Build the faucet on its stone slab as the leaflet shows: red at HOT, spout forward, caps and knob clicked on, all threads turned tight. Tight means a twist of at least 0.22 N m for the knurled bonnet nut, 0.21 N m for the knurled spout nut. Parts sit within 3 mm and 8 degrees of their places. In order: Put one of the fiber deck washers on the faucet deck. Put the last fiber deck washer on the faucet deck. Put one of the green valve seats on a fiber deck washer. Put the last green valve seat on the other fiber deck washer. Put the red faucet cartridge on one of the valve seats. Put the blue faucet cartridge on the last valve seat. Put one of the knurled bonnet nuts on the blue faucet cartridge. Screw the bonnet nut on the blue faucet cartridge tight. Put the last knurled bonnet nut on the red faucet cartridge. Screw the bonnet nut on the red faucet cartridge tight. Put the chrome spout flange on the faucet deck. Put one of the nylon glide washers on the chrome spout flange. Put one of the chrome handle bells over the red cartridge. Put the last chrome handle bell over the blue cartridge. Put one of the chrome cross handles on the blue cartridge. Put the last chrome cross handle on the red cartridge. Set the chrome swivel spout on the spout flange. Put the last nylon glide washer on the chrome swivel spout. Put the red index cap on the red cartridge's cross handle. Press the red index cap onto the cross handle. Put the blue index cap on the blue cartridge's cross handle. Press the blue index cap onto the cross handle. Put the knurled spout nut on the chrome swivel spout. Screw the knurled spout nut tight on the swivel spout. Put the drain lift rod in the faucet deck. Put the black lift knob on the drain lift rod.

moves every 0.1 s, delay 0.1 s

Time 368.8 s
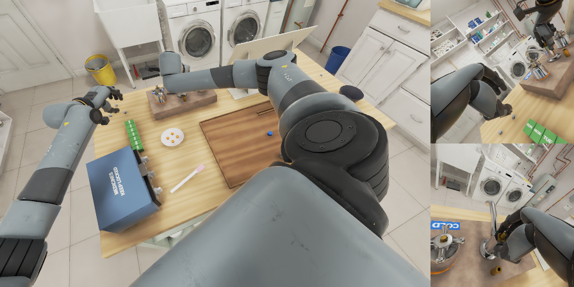C556 R462629419494599513519488597027t518526623i526571625m506567624r486542556e539565345 L405619379505588547491547412031t517477624i526429625m506429624r485429621e412589247 E460557

R500499499t500498500i500501500m500502500
Rt500494500i500504500m500506500r500499502
Rt499491500i501508499m500509500r500499505
Rr500499505
Ri500503499r500499506
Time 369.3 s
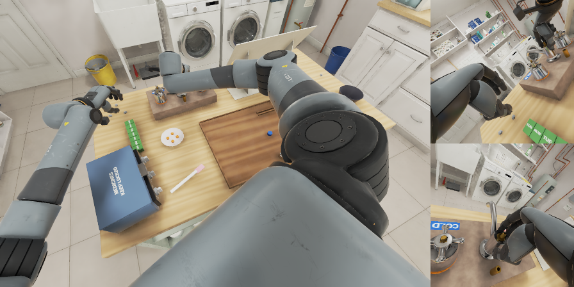C556 R462629419493599514519488597038t518520623i526577625m506573624r487541558e539565346 L405619379505588547491547412031t517477624i526429625m506429624r485429621e412589247 E460557

Ri500498500r500499505
Rr500499505
R500498500
R500488499
R500477499e504487503
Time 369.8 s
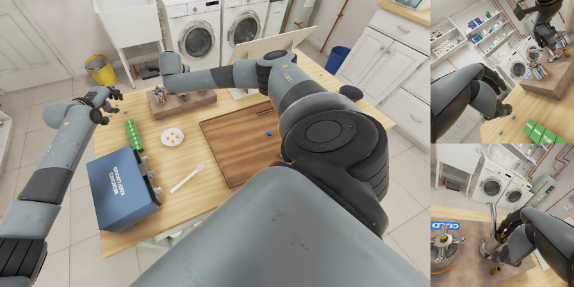C556 R462628419494599514520488597046t517516623i526578624m506577624r487540566e540564346 L405619379505588547491547412031t517477624i526429625m506429624r485429621e412589247 E460557

R500473500
R501477500
R500487500
R500496500
hold
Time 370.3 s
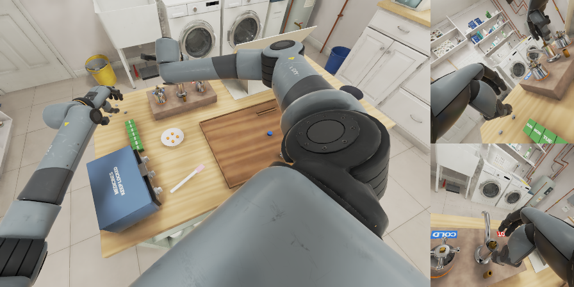C556 R462618419493599514520488597046t517516623i526578624m506577624r487540567e541559347 L405619379505588547491547412031t517477624i526429625m506429624r485429621e412589247 E460557

hold
hold
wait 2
R500501500
hold
hold
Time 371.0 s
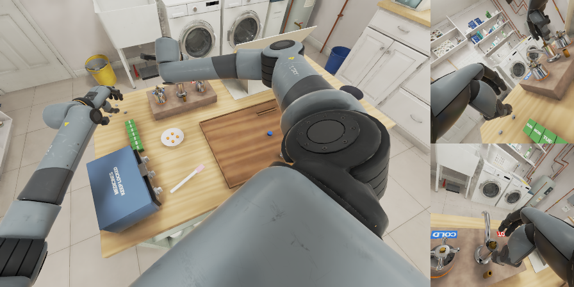C556 R462618419493599514520488597046t517516623i526578624m506577624r487540567e541560347 L405620379505588547491547412031t517477624i526429625m506429624r485429621e412589247 E460557

hold
Rt500499501i500502501
Rt500493502i501508502m500491497
Rt500483501i502517501m500475481
Rt500478499i502520500m500468462
Rt500479497i502518498m500478461
Ri501511497m500490473
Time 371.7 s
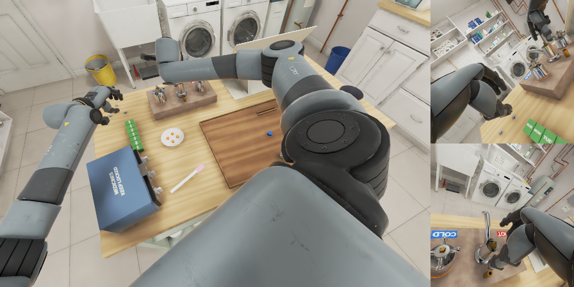C556 R462618419493599514520488597060t517497624i528598626m506548596r487540567e541560347 L405620379505588547491547412031t517477624i526429625m506429624r485429621e412589247 E460557

Rm500499487
Rm500499493
Rm500500496
hold
hold
hold
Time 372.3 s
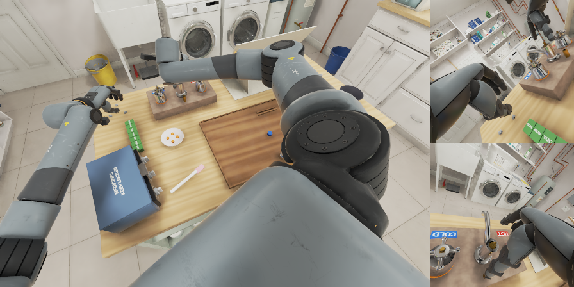C556 R462618419493599514520488597069t517488622i529601625m506544575r487540567e541560347 L405619379505588547491547412031t517477624i526429625m506429624r485429621e412589247 E460557

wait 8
R510501494500495499500t500504502i500501500
R520503488500489497500t500513502i499496500
R528504483500484497500t500517499i499490500
R531504481499482496500t500511500i499489499
R533505480498482496500t500506500i499490494e542482490
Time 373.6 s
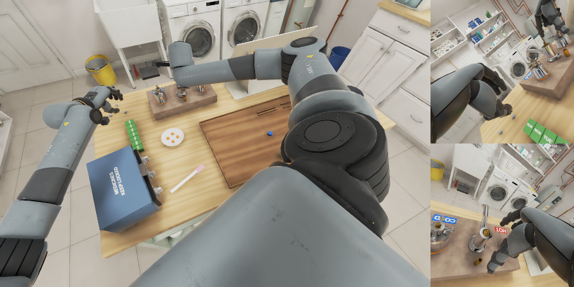C556 R471620414495599513501487599053t516499623i528594625m506544575r487540567e552557346 L405620379505588547491547412031t517477624i526429625m506429624r485429621e412589247 E460557

R532506480498481496500i499489488e538479489
R531506480498481496500t500500496i499488485
R531506480498481497500t500505492i499490489
R532506480498482497500t501512485
R533506480498482497500t501511486i500497499
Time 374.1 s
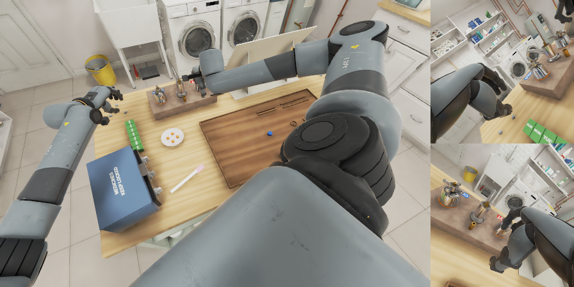C556 R488623403499600509466491594036t517507620i527576609m506544575r487540567e573547339 L405620379505588547491547412031t517477624i526429625m506429624r485429621e412589247 E460557

R532506481497481497500t500510491i500497500
R532506481497481497500t500499502i500497500
R532506481498482497500t500506499i499491497m500500498r500500498
R532506480497482497500t500502499i500499500m500500501r500501500
R532505481497481497500t501510495i500494498m500500499r500500499
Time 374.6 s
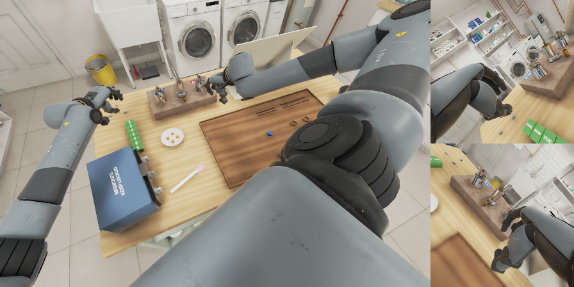C556 R507626391503600504433499575020t518520609i526568607m506544574r487540566e587533327 L405620379505588547491547412031t517477624i526429625m506429624r485429621e412589247 E460557

R532505481497481497500t499501499i500504502m500500501r500500501
R530506482497483498500
R527506483497484498500t499497501
R527505484497485498500i500502500
R525505484497485498500
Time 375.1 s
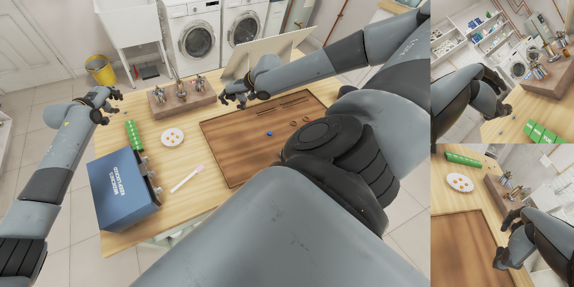C556 R524629381505600501413504550021t517521608i526572609m506544575r487540566e590524319 L405620379505588547491547412031t517477624i526429625m506429624r485429621e412589247 E460557

R525505484497484497500
R528505482496483497500
R530505481496482498500
R530505480496481499500
R531506480495481498500
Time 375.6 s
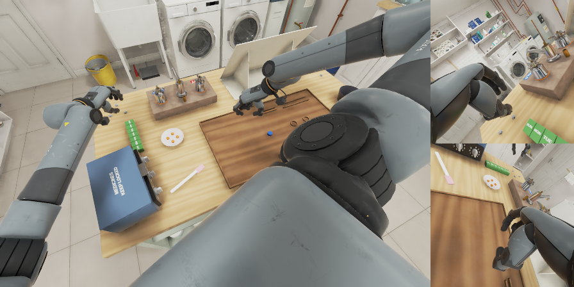C556 R539632371509600498402509520021t517521608i526572609m506544575r487540566e592521315 L405620379505588547491547412031t517477624i526429625m506429624r485429621e412589247 E460557

R531506481495481498500
R531506481495481499500
R532505480495481499500
R532505480495481499500
R532506481495481498500
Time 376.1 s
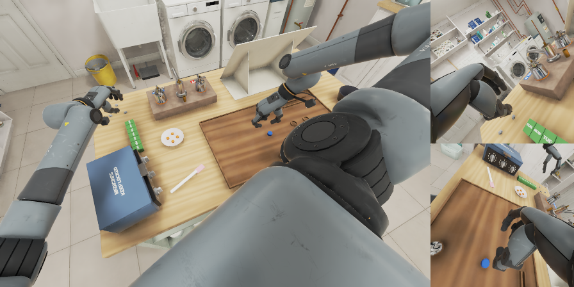C556 R556635360512599494402511485021t517521608i526572609m506544575r487540566e593520314 L405620379505588547491547412031t517477624i526429625m506429624r485429621e412589247 E460557

R532506481495481498500
R533506481495481499500
R532506481495482499500
R532506481494482499500
R532508480494482499500
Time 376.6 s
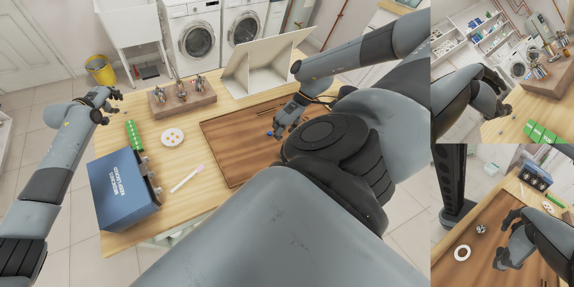C556 R574638350516598490413509451021t517521608i526572609m506544575r487540566e593522315 L405620379505588547491547412031t517477624i526429625m506429624r485429621e412589247 E460557

R531513481495482500500
R528518483496484500500
R518525489497489500500
R508528495498495499500
R502518498
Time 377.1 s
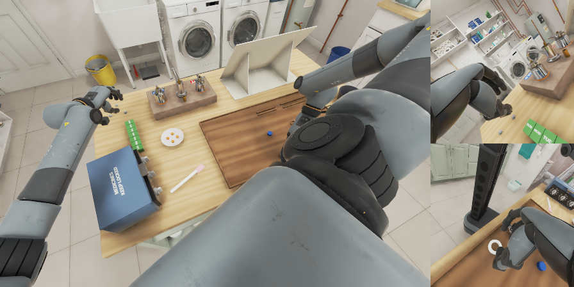C556 R586647343518598488427505432021t517521608i526572609m506544575r487540566e592526319 L405619379505588547491547412031t517477624i526429625m506429624r485429621e412589247 E460557

hold
hold
R500499499
R500502500
R500512502
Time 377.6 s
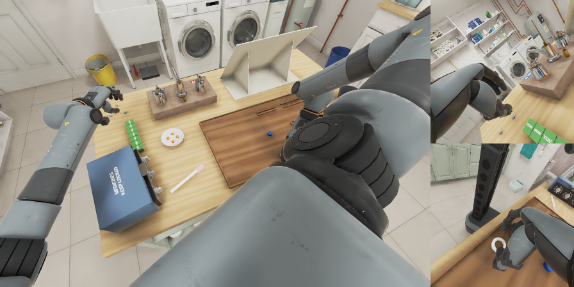C556 R586650342519597487428505431021t517521608i526572609m506544575r487540566e591529322 L405619379505588547491547412031t517477624i526429625m506429624r485429621e412589247 E460557

R500518502
R500513502
hold
Rt500501500
Rt500505500i499496501
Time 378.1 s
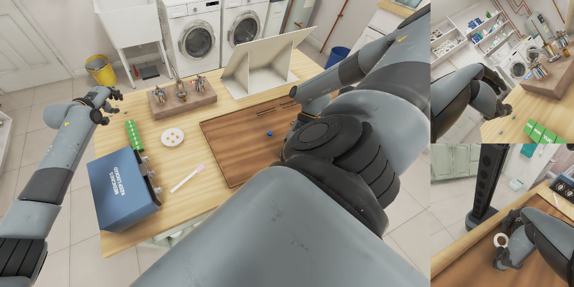C556 R586655343519597487428505431021t517521608i526572608m506544575r487540566e589533325 L405620379505588547491547412031t517477624i526429625m506429624r485429621e412589248 E460557

hold
hold
Ri500496501
Rt500501499i500497499
Rm500500498r500500499
Rt501503499i500496499r500500498
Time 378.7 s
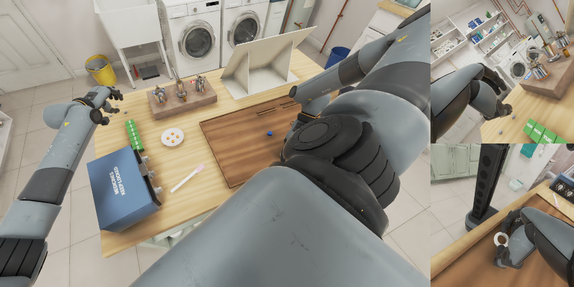C556 R586655343519597487427505431015t517524607i526568608m506544575r487540566e590533325 L405620379505588547491547412031t517477624i526429625m506429624r485429621e412589247 E460557

Rm500500497
Rr500500498
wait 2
R500496500
R500488501
R491480506501503501500
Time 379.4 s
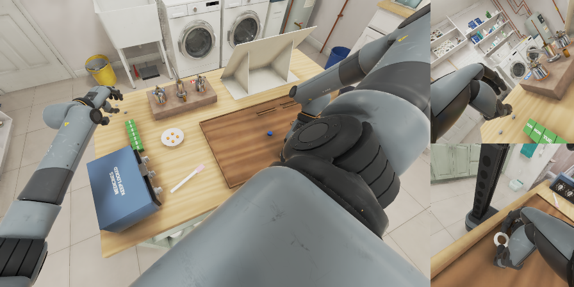C556 R586654343519597487428505431015t517525607i526567609m506544572r487540564e590531323 L405620379505588547491547412031t517477624i526429625m506429624r485429621e412589247 E460557

R478477513501507501500t500505499i499495499m500500499r500501499
R467480520501511501500i499494498m500500497r500501498
R460485524501513501500t500506498r500500497
R457488527501514501500t501508498i499493497m500500497r500500497
R456489528501515501500i499492497m500500497r500500497
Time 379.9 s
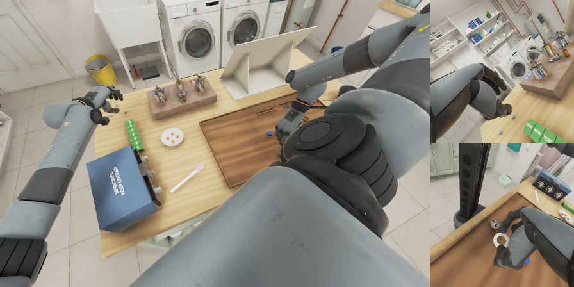C556 R571644352515598487417505445014t517525608i526567609m506544569r487541561e590528322 L405619379505588547491547412031t517477624i526429625m506429624r485429621e412589247 E460557

R457489527501515501500t501509497m500500497r500501498
R457489526501515501500i499491496r500501498
R457488526501515501500t502510497m500501498
R457488526501514502500t502511496i499490495r500501498
R457489526501514501500m500501498
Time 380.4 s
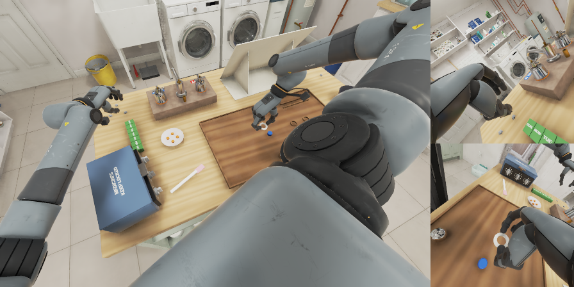C556 R547638367510598484405505471014t517525608i526567609m506544565r487542558e587531326 L405620379505588547491547412031t517477624i526429625m506429624r485429621e412589247 E460557

R457489526501515501500e489502510
R457489527501515501500t502510497i499491496
R457488527501515501500t502512496i499489495
R458489525500515501500t502511496i499490495
R457489526500514501500t502513495i499488494
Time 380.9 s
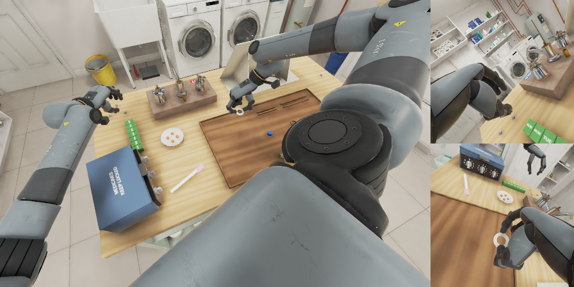C556 R523632382504598483400504498015t517525608i526567609m506545564r486543557e580533333 L405619379505588547491547412031t517477624i526429625m506429624r485429621e412589247 E460557

R457489527500514501500t502515494i499486493
R457489527500515501500t503516494i499485493e479503514
R457489526500515500500t503517493i499485492
R457489526500515500500i499484492
R457489526500515500500t503518492m500500501
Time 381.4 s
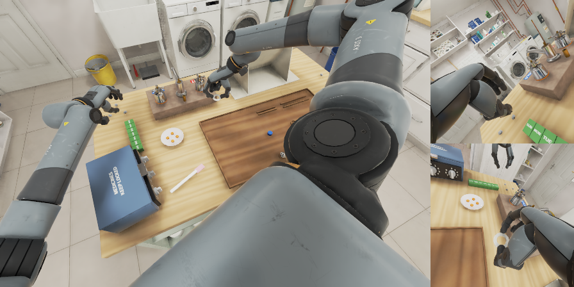C556 R499626397499598482403503525015t517525608i526567609m506545564r486543557e568535340 L405619379505588547491547412031t517477624i526429625m506429624r485429621e412589247 E460557

R457489527499515501500t503519492i499483491
R457490527499515501500e466502513
R457490527499515500500e462499511
R457490527499514500500t504520491i499482490m500500499e459502510
R457491527499514500500e456504507
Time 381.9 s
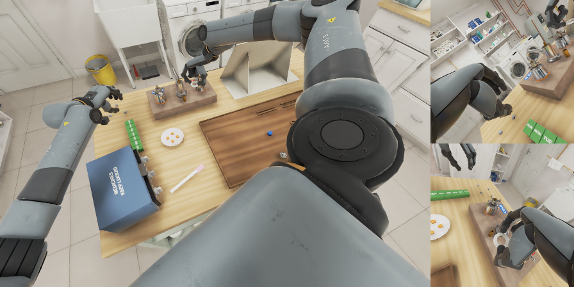C556 R478621410493598480413504549015t516525608i526567609m506545565r486543557e553536346 L405619379504588547491547412031t517477624i526429625m506429624r485429621e412589247 E460557

R465499522499513499500
R476510515500509499500
R488519509500505500500
R497522504
R501517501t503518492i499484491
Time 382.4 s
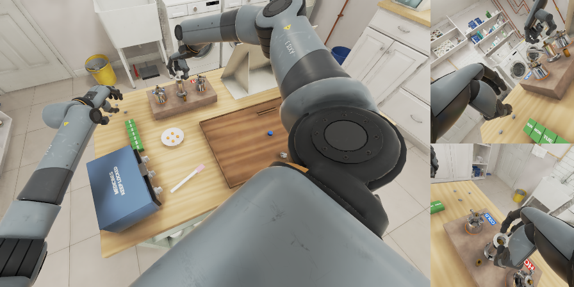C556 R461623420490597479424506565015t517525608i526567609m506545564r486543557e534543348 L405619379505588547491547412031t517477624i526429625m506429624r485429621e412589247 E460557

R501508500t503513495i499488494m500500499r500501499
Rt502510496i499491496
hold
hold
R500500502499500499500
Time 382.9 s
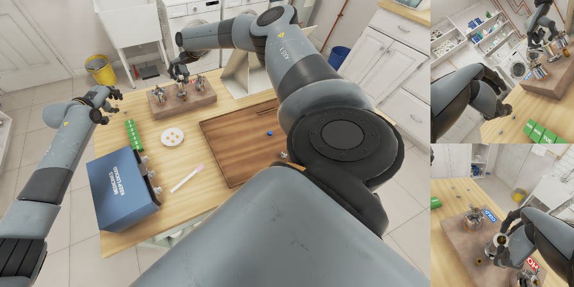C556 R461626420489597480424505565015t517525608i526567609m506545563r486544556e533545348 L405619379505588547491547412031t517477624i526429625m506429624r485429621e412589247 E460557

R499500504495500498500
R499502503494500499500
R499504501496500499500
R500503501t501505498i500496498
Rt500499500i500500501
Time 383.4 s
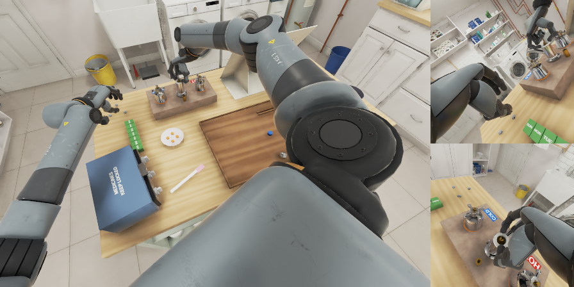C556 R461627421491596474424511564015t517525608i526567609m506545563r486544556e528549348 L405619379505588547491547412031t517477624i526429625m506429624r485429621e412589247 E460557

Ri500501500
Rt500498500i500502500
Rt500497500i500503500
R500500500t500496500i500504500
Rt500496500i500507500m500499505r500498504
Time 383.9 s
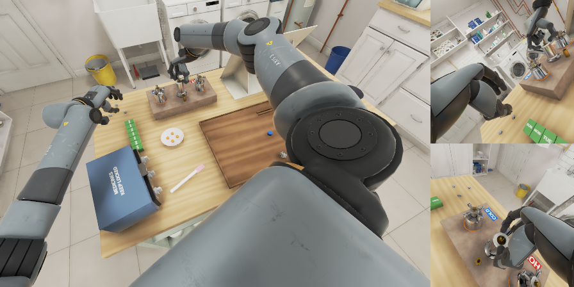C556 R461628421491596473424511564017t517523608i526568609m506545563r486544556e527549348 L405619379505588547491547412031t517477624i526429625m506429624r485429621e412589247 E460557

Ri500505500m500500506r500497506
Ri500502500m500501507r500499506
Rt501500500m500500506r500499506
Rm500500505r500499505
Rm500499504
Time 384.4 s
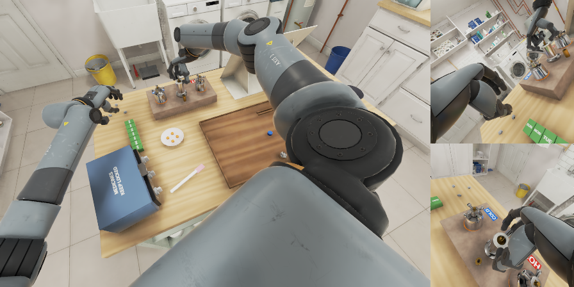C556 R461628421491596473424511564024t517519608i526573609m506545570r487541563e527549348 L405619379505588547491547412031t517477624i526429625m506429624r485429621e412589247 E460557

R500493500m500499503
R500482499r500500501
R501476499
R500477499
R500485500
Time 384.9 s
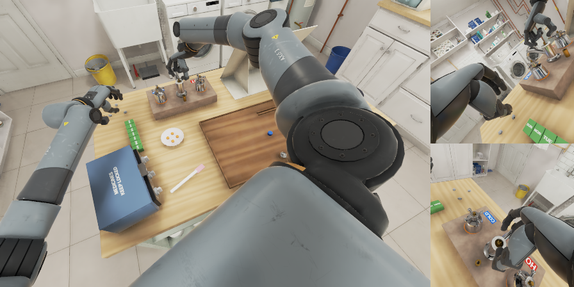C556 R461620421491596474424511564023t517519608i526573609m506543575r487540567e530544348 L405619379505588547491547412031t517477624i526429625m506429624r485429621e412589247 E460557

R500493500
R500499500
hold
hold
Rt500500501i500501502m500500501
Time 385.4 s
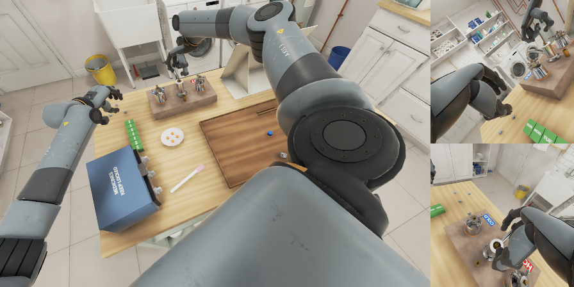C556 R461618421491596473424511564023t517519608i526573609m506543575r487540567e531543348 L405619379505588547491547412031t517477624i526429625m506429624r485429621e412589247 E460557

Rt500495508i501509510m500502513
Rt499483514i502521515m500514534
Rt500474513i502528511m500543546
Rt500474506i502522504m500554535
Rm500549516
Rm500527502
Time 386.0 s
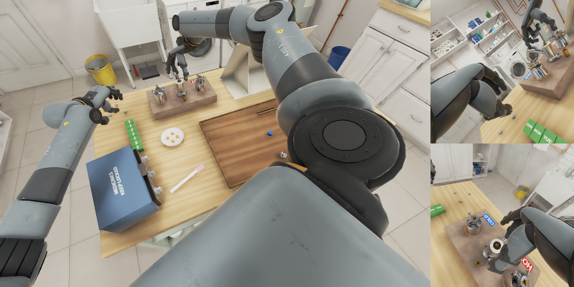C556 R461618421491596473424511564080t517495623i529603624m506579623r487540567e531543348 L405619379505588547491547412031t517477624i526429625m506429624r485429621e412589247 E460557

Rt500497499i500501500m500512499
hold
Rm500502500
hold
Re503504501
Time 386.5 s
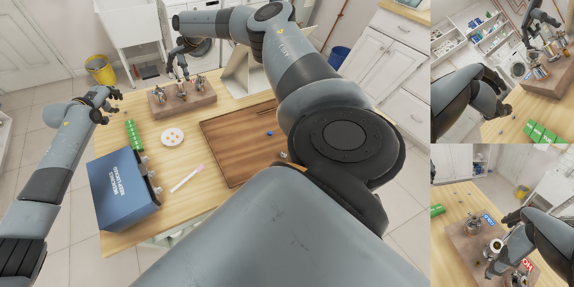C556 R461618421491596473424511564096t517487622i529605624m506607625r487540567e531543348 L405619379505588547491547412031t517477624i526429625m506429624r485429621e412589247 E460557

Re505510500
Re507514500
R500499500e509518500 Le500500501
Re513525499
Re508521499
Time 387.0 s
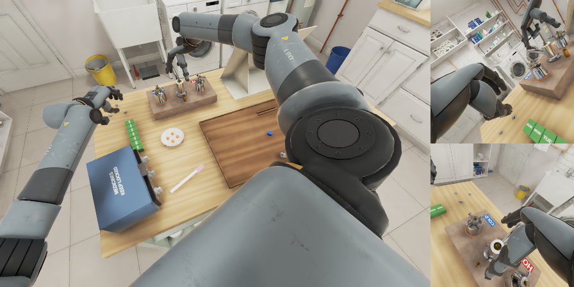C556 R461618421492596473424511564096t517487622i529605624m506607625r487540567e535550348 L405619379505588547491547412031t517477624i526429625m506429624r485429621e412589247 E460557

R500499500e504519498
R499499500e502518497
Re500518497
Re499518496
R501500500e498518496
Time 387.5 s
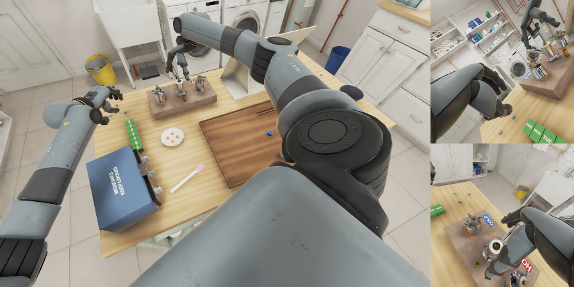C556 R461618421491596473424511564096t517487622i529605624m506607625r487540567e535560347 L405619379505588547491547412031t517477624i526429625m506429624r485429621e412589247 E460557

Re496519495
Re494519494
R500500500e492517493
Re493511495
hold
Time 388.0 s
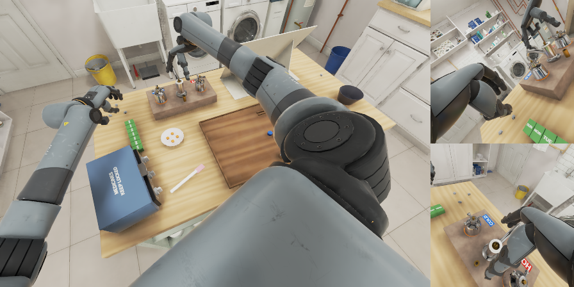C556 R461618421491596473424511564096t517487622i529605624m506607625r487540567e533568345 L405619379505588547491547412031t517477624i526429625m506429624r485429621e412589247 E460557

hold
hold
hold
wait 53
R508492498501503499500
R518485495501506498500t500509502i500497501m500497500
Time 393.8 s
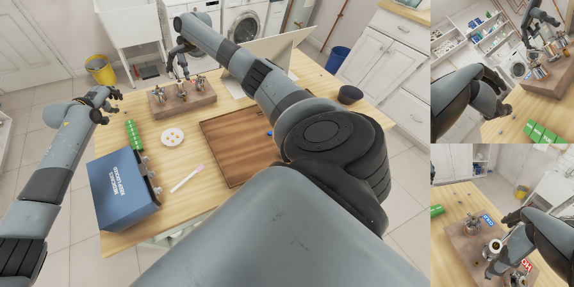C556 R461617421492596473425512565096t517487622i529605624m506607625r487540567e534569344 L405619379505588547491547412031t517477624i526429625m506429624r485429621e412589247 E460557

R532491491501511497500t500515502i499491501m500492500
R543502488500515496500t500517502i499489501m500488500
R548509486500517495500t500513500i499489500m500488500
R548509487501517495500t500511500i499491499m500488500
R547509487501517495500t500512500i499490500m500488500
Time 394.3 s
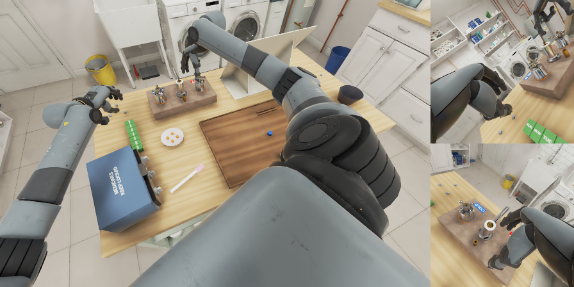C556 R481616416492597477444515582071t517505624i528592625m506594625r487540567e561573339 L405619379505588547491547412031t517477624i526429625m506429624r485429621e412589247 E460557

R547509486500517495500t500514500i499490500m500488500
R547509486500517495500t500513500i499488500m500488500
R547509487500518496500i499489500m500488500
R547509487501518496500t500502500i499490500m500489500
R548509487501517495500t500502500m500495500
